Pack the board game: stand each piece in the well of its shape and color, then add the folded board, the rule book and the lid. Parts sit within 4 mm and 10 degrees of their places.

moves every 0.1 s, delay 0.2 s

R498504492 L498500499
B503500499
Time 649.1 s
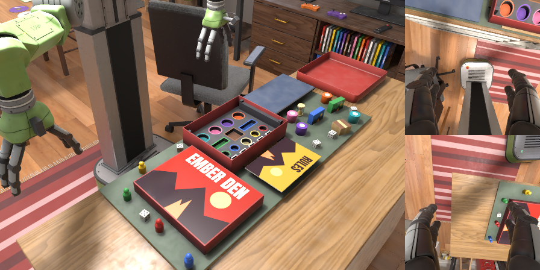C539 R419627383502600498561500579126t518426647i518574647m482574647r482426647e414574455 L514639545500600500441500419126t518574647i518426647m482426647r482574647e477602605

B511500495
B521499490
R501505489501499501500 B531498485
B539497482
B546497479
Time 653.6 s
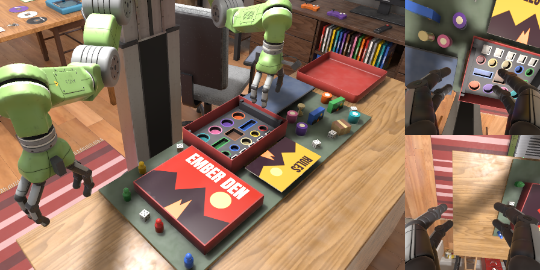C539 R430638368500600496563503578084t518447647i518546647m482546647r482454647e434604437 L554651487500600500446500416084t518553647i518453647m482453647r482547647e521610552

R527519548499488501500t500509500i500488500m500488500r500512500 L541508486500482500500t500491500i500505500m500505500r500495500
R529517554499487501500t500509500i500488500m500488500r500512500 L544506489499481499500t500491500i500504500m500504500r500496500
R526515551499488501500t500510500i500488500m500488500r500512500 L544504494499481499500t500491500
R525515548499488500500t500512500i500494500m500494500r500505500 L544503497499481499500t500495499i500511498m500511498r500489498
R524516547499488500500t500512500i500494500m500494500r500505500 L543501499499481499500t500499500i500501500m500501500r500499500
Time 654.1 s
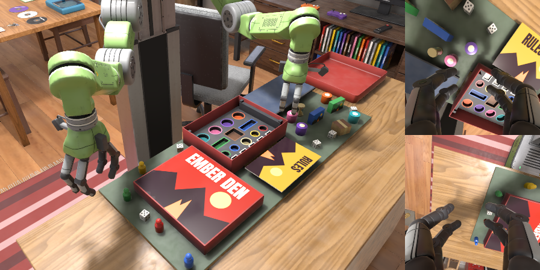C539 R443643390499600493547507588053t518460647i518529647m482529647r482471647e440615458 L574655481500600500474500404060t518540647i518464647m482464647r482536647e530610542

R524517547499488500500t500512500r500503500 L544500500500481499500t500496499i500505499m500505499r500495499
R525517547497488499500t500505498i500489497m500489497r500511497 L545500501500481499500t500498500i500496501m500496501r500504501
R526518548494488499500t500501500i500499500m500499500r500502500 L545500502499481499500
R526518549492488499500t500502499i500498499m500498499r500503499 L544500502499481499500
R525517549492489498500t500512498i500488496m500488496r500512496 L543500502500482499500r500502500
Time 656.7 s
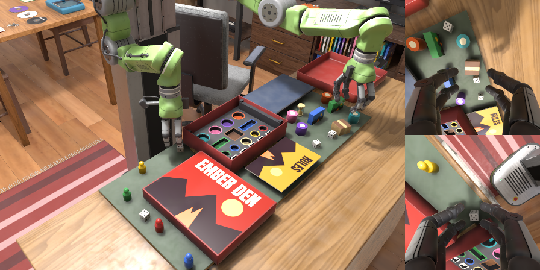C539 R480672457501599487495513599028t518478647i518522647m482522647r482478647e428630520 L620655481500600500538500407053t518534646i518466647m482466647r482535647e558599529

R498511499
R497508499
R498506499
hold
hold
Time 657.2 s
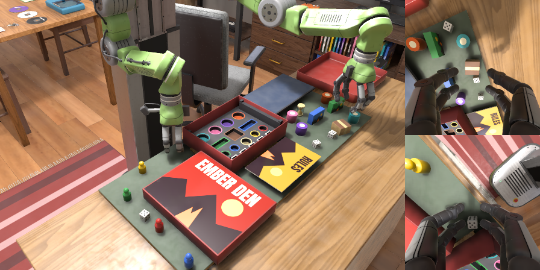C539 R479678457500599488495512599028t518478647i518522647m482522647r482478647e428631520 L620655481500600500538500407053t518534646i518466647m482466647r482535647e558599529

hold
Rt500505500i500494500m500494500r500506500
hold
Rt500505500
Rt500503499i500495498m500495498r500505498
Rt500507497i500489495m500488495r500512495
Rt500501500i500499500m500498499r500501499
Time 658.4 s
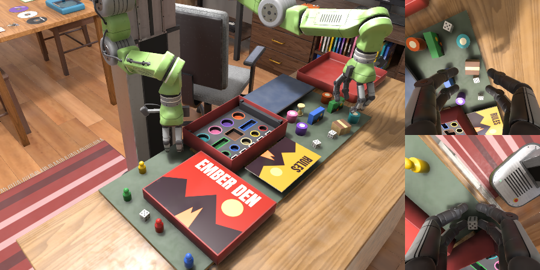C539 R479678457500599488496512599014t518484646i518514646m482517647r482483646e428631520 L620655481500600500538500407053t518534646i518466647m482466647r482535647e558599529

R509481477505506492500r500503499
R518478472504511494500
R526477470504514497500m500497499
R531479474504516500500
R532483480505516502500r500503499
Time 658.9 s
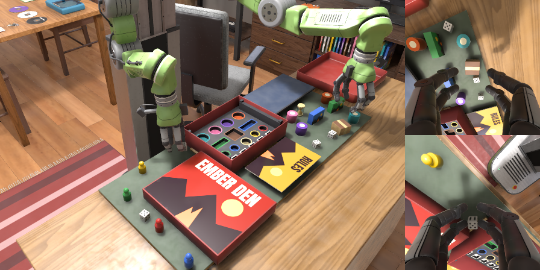C539 R482671449512599494503505600016t518484646i518516646m482517647r482483647e437632512 L619655481500600500538500407053t518534646i518466647m482466647r482535647e558599529

R533487488506516502500
R533490496507516502500m500497499
R533494503507516502500
R533498509508515502500m500496499r500504499
R534502515508515503500
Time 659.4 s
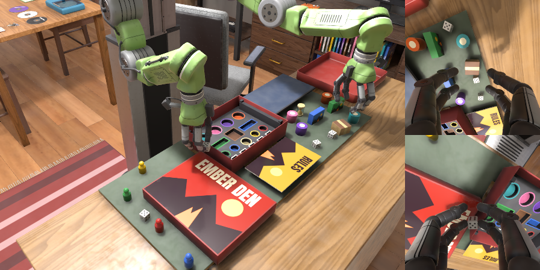C539 R501660439509600501535496593016t518484646i518516646m482517647r482483647e449630492 L620655481500600500538500407053t518534646i518466647m482466647r482535647e558599529

R536504519508515504500
R538508523507515505500
R539511525507515505500
R539515526506515506500m500496498
R537517524506514507500
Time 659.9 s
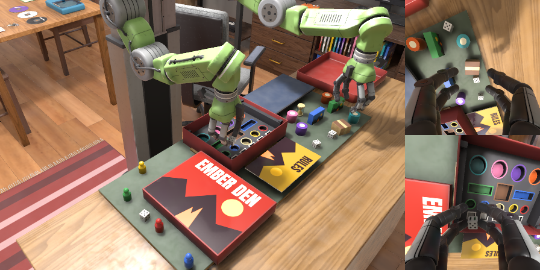C539 R521661448504599513561488578016t518484646i518516646m482517647r482484647e460624486 L620655481500600500538500407053t518534646i518466647m482466647r482535647e558599529

R528518519504510506500
R517516512503506504500m500496499
R507511506r500504499
R502505501500501500500m500495499
R499502499500501499500
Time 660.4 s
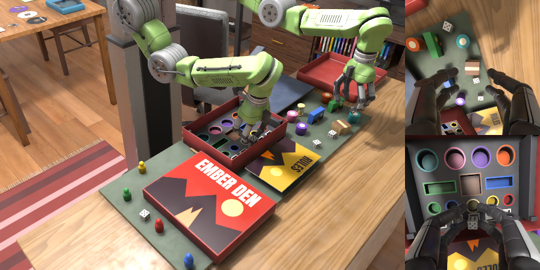C539 R539669460495597522577490563016t518484646i518516646m482517646r482483647e473624483 L620655481500600500538500407053t518534646i518466647m482466647r482535647e558599529

R498500499r500505498
hold
hold
hold
Rm500495498
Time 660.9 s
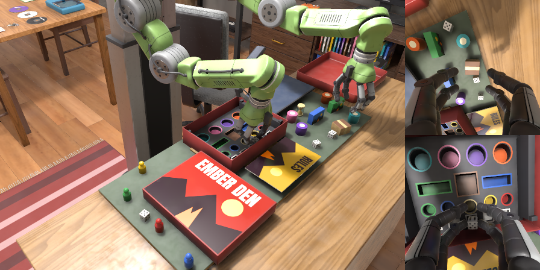C539 R540671460496597522578489561016t518484646i518516646m482516647r482484647e474624483 L619655481500600500538500407053t518534646i518466647m482466647r482535647e558599529

R497500499
R496500499
hold
hold
hold
hold
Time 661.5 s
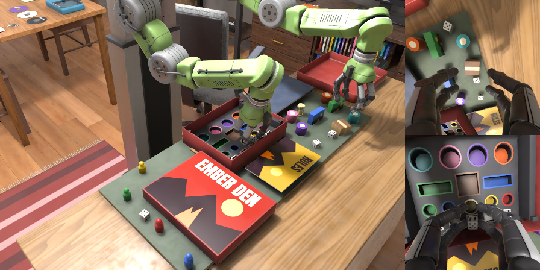C539 R539671460496597522578489562016t518484646i518516646m482516647r482484647e473625483 L620655481500600500538500407053t518534646i518466647m482466647r482535647e558599529

Rm500494498
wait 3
R498503499497498500500r500505499
R499505499495496499500
R499505500
R499504500499498500500
R498503497r500506498
R498502497499500500500
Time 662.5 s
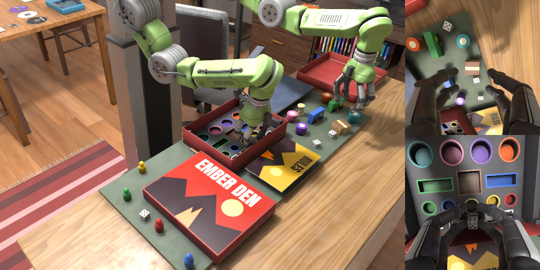C539 R539672460495598518576492565016t518484646i518516646m482516647r482483647e473625484 L620655481500600500538500407053t518534646i518466647m482466647r482535647e558599529

R498504500492501498500
R497505504486501497500
R496505505486501497500
R497504503490501497500
R498503501494500498500
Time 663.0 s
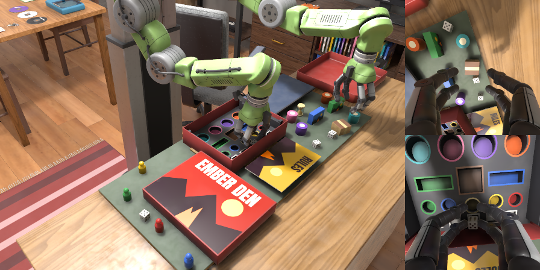C539 R539674459497600507576498565016t518484646i518516646m482516647r482484647e470627487 L620655481500600500538500407053t518534646i518466647m482466647r482535647e558599529

hold
hold
hold
R498501500m500493498
hold
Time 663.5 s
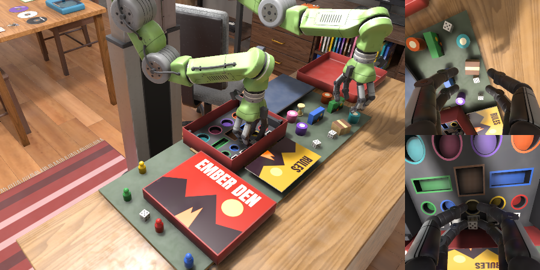C539 R539675460500600497576502565016t518484646i518516646m482516647r482484647e467629491 L620655481500600500538500407053t518534646i518466647m482466647r482535647e558599529

hold
hold
hold
R499502499
hold
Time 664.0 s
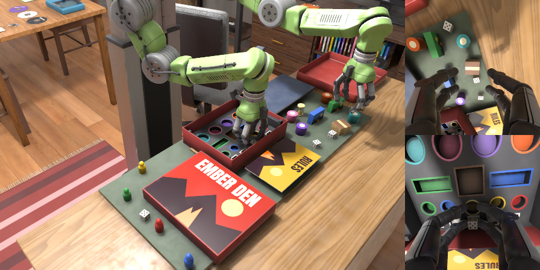C539 R539675460500600497576502565016t518484646i518516646m482516647r482484647e467629491 L620655481500600500538500407053t518534646i518466647m482466647r482535647e558599529

hold
hold
Rt500494500i500506500m500499498r500499498
Rt500493500i500508500m500502498r500496498
Rm500504499r500495498
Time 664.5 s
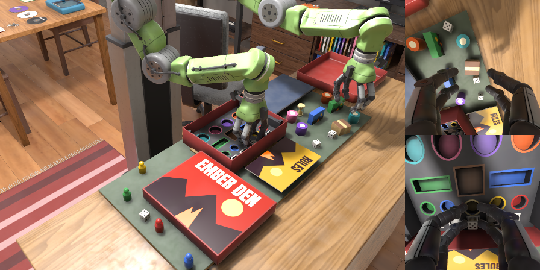C539 R539675460500600497576502565016t518484646i518516646m482516647r482484647e467629491 L620655481500600500538500407053t518534646i518466647m482466647r482535647e558599529

Rt500497500m500505500r500495499
Rm500505501r500496501
Rm500504501r500497502
hold
hold
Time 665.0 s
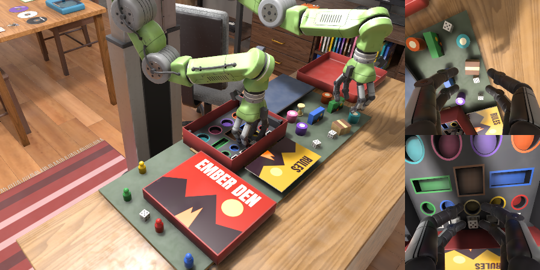C539 R539675460500600497576502565030t518477647i518523646m482521646r482478645e467629491 L620655481500600500538500407053t518534646i518466647m482466647r482535647e558599529

R498498499
R498495500
R498492500
R499492500
R499495499
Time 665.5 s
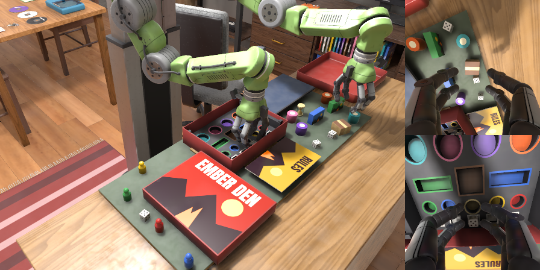C539 R539673460500600497576502565031t518477647i518523646m482523646r482476647e467629491 L620655481500600500538500407053t518534646i518466647m482466647r482535647e558599529

R498498499
hold
hold
hold
R494489493500504500500t500502500i500498500m500498500r500503500 L496512500
R487477485500508500500t500508498i500489497m500490497r500511497 L495524500501499500500
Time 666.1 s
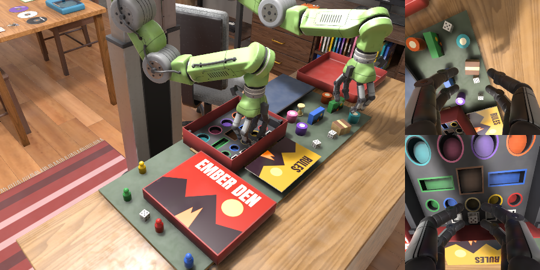C539 R539671460500600497576502565031t518477647i518523646m482523646r482476647e467629491 L620655481500600500538500407053t518534646i518466647m482466647r482535647e558599529

R479476475500514500500t500502499i500497499m500498499r500503499 L495529500
R472480465500519500500t500508498i500488497m500489497r500511497 L497525500
R467485459501521500500t500497501i500504502m500504502r500496502 L498517500
R466489458501522500500 L499507500
R466492457500523500500r500494502 L498502500
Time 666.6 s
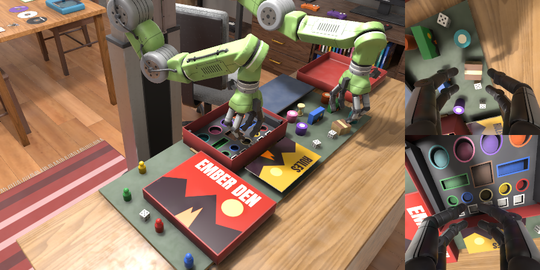C539 R533663453500600497585502553020t518481645i518517645m482518645r482483645e466627488 L619665481500600501539501408053t518534646i518466647m482466647r482535647e558602529

R466495457500523501500
R466496458500523501500i500501500
R465497458500523500500
R466498457500523500500
R466500457500523500500
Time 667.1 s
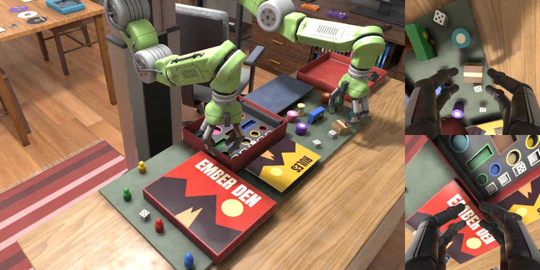C539 R513656429499600499600501510026t518479646i518521647m482521646r482479647e462623480 L619668481500600501539500408053t518534646i518466647m482466647r482535647e558603529

R466500457500523500500
R466500457500524500500
R466501457499523500500
R466502457499523500500
R466502457500523500500
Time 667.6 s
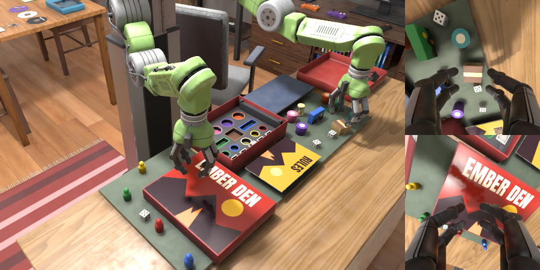C539 R497655409499600500596501471026t518479646i518521647m482521647r482479647e459621467 L619668481500600500539500408053t518534646i518466647m482466647r482535647e558603530

R467502458500522500500
R474503465499517500500
R481503474499513500500
R490503485499507500500
R496503493499503500500
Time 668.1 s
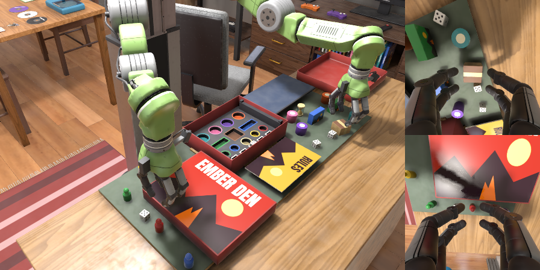C539 R478654385500600501574500433026t518479646i518521647m482521647r482479647e455616453 L619668481500600500539500408053t518534646i518466647m482466647r482535647e558603530

hold
R499503498
hold
hold
hold
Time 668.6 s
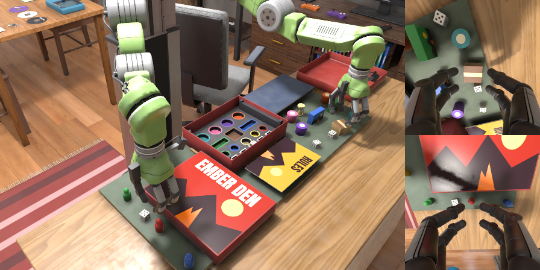C539 R476654382500600500569500427026t518479646i518521647m482521647r482479647e454615451 L619668481500600500539500408053t518534646i518466647m482466647r482535647e558603530

hold
R500504498 L497500501
L496500501
hold
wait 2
R500504496 L498507499
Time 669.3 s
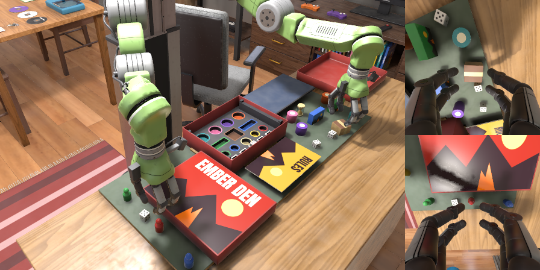C539 R476654382500600500569500428026t518479646i518521647m482521647r482479647e454615451 L618668481500600500539500408053t518534646i518466647m482466647r482535647e557603530

L498513499500501500500
L498515499
L498513500
L498510500
L498506500
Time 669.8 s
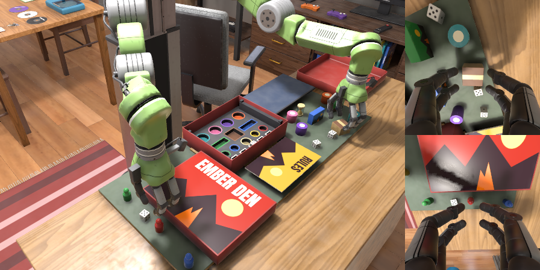C539 R476655381500600500569500428026t518479646i518521647m482521647r482479647e454614450 L618672481500600501538501407053t518534646i518466647m482466647r482535647e558604529

L498504500
L498503500
hold
hold
hold
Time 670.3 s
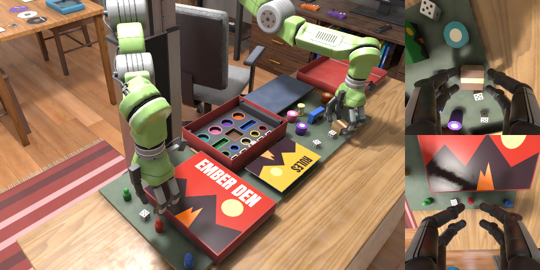C539 R476655382500600500569500428026t518479646i518521647m482521647r482479647e454615450 L618676480500600500538501407053t518534646i518466647m482466647r482535647e558604529

L498500501t500495500i500505500m500505500r500495500
L499500502
Li500506500m500506500r500495500
Lt500497500i500505499m500505499r500495499
Lt500490498i500515496m500515496r500485496
Lt500498500i500504499m500504499r500497499
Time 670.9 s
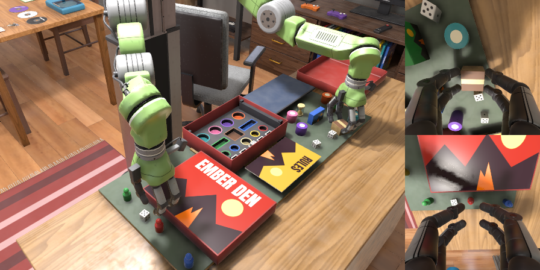C539 R476655382500600500569500428026t518479646i518521647m482521647r482479647e454615450 L618676481500600500538500407043t518530646i518471647m482471647r482530647e558604529

Lt500494499i500509498m500509498r500491498
L498498500t500491497i500514496m500514496r500486496
L497492500t500492498i500512497m500512497r500487497
L495483500499500500500t500493498i500510498m500510498r500490498
L487473499499499500500t500495499i500509498m500509498r500491498
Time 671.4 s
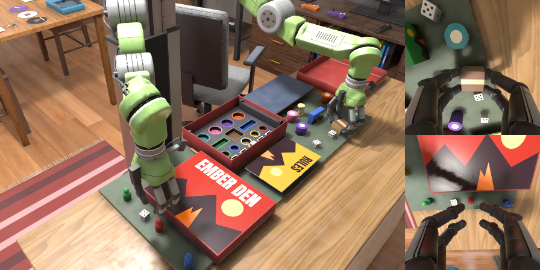C539 R476655381500600500569500428026t518479646i518521647m482521647r482479647e454615450 L618675481500600500538500407039t518528646i518473646m482473646r482528646e558604529

L477465499500498500500
L464466497500496501500i500508498m500508498r500492499
L453471495499495501500
L446479494499494501500t500495499
R499503498 L443486494499493502500m500507499
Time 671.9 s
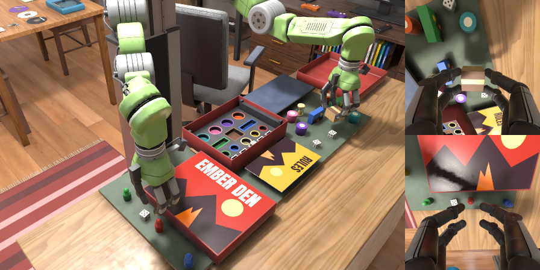C539 R476655382500600500569500428026t518479646i518521647m482521647r482479647e454614450 L607660480500600498542498409040t518528646i518473646m482473646r482529646e551606532

L442492494499493502500t500496499i500507499r500493499
L442496493499493502500i500506499
L441499493499493501500m500506499
L441501493498493501500i500506499r500494499
L440503493498494502500t500497499
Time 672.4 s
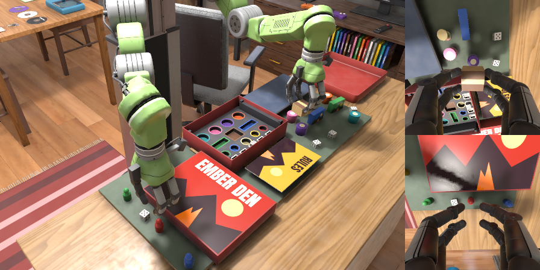C539 R476655382500600500569500428026t518479646i518521647m482521647r482479647e454614450 L578653477500600494553495415040t518529646i518472646m482473647r482529647e535613538

L441505493498494502500i500505499m500505499
L441508493499493501500r500495499
L442511493499493501500t500496499i500506498m500506498r500494498
L445518494498493501500t500495499i500507498m500508498r500492498
L450524494498494501500t500494499i500508498r500491498
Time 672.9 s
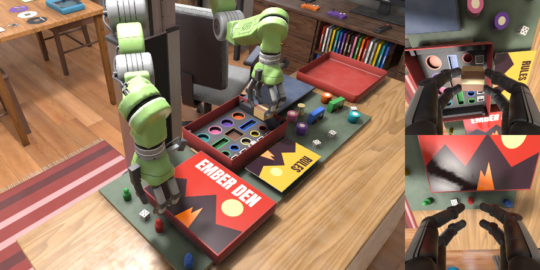C539 R476655382500600500569500428026t518479646i518521647m482521647r482479647e454614450 L547655474500600490563493423041t518529646i518472647m482472647r482529647e522619545

L463527496499496501500t500493499i500509498m500509498r500490498
L478527497499498501500m500510498r500489498
L490520498m500509498r500490498
L496510499t500495498i500508498m500508498r500492498
Lt500496499i500506499m500506499r500494499
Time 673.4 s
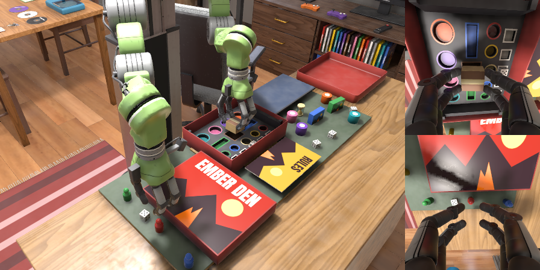C539 R476655382500600500569500428026t518479646i518521647m482521647r482479647e454614450 L529666472500599488569491428040t518528646i518473646m482473646r482528646e515625550

Lt500497499i500505499m500505499r500495499
Lt500496499i500506499m500506499r500494499
Lt500495499i500507499m500507498r500492498
Lm500508498
hold
L499502498
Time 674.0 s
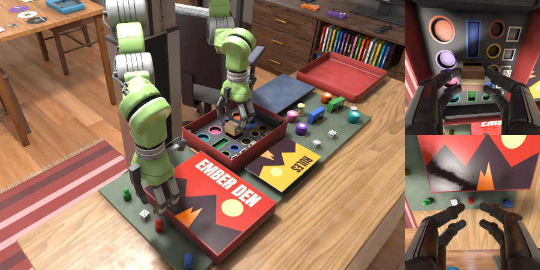C539 R476655382500600500569500428026t518479646i518521647m482521647r482479647e454614450 L528668472500599488569491428040t518529646i518472646m482472647r482529647e515626550

L499503498
Lm500507499r500493499
hold
Lt500496499
Li500506499
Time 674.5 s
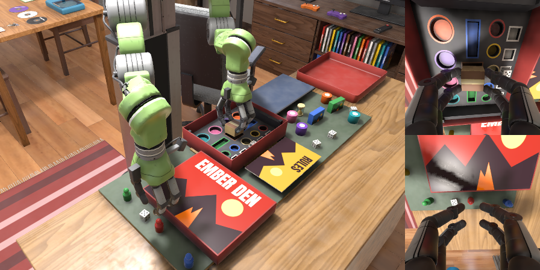C539 R476655382500600500569500428026t518479646i518521647m482521647r482479647e454614450 L528669472500599488569491428040t518529646i518472647m482472646r482528646e515626550

L500502499500499500500m500506499r500494499
L501504498501499500500i500505499
L500506497t500497499m500505499
L499506498r500495499
L499505501
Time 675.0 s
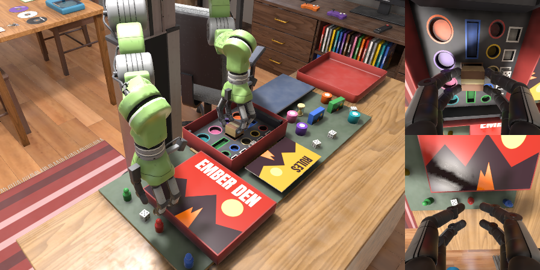C539 R476655382500600500569500428026t518479646i518521647m482521647r482479647e454614450 L528670472500599488569492428040t518529646i518472647m482472647r482529647e515626550

L499504505t500496499i500506498m500507498r500494498
L499503504502500500500t500495499i500508498m500508498r500492498
L499503499506500500500t500494499m500509498r500491498
L499506496508499500500t500493499i500509498m500509498r500490498
L499509495507500499500m500510498
